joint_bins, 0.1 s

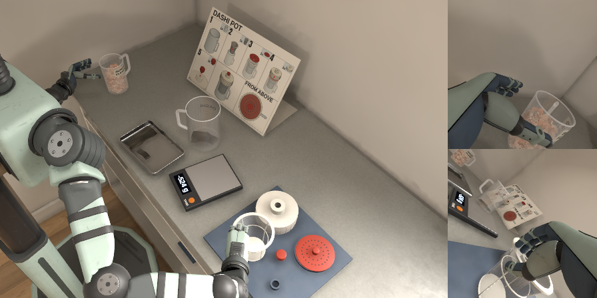R joints 117 128 58 83 55 -51 -156, 252 -519 123, 44 28 -85, 72 46 52, 26, tips 13 20 104, 18 59 105, 4 59 105, -10 59 102. L joints -12 48 133 120 -72 24 -75, 436 305 132, 93 -31 -18, -31 -95 0, 81, tips 12 11 103, 18 -89 104, 3 -90 106, -11 -90 102. Torso joints 777. Base. Camera -142 -815 1130, 47 40 -78, 65 -76 0

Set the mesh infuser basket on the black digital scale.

123 124 136 125 131 124 131 76 128 128 128 128 128 128 128 128 128 128 128 128 128 128 128 128 128 128 128 255 128 128 128 128 128 128 128 128 128 128 128 128 128 128 128 128
